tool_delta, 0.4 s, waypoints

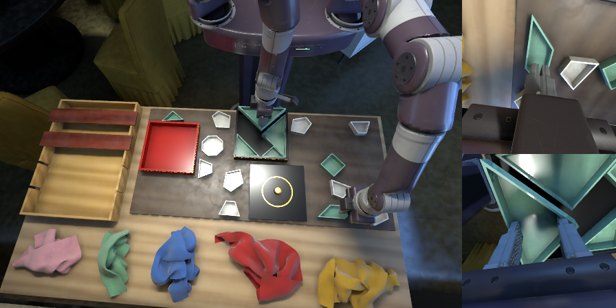R 87 767 421, 0 100 0, -7 0 -100, 51. L 326 757 87, -1 100 0, 7 0 100, 3. Base. Camera 1645, -3 94 34, 100 3 0

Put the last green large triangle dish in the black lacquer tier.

R502500504500500501506 L501500507500500500504 B500500500
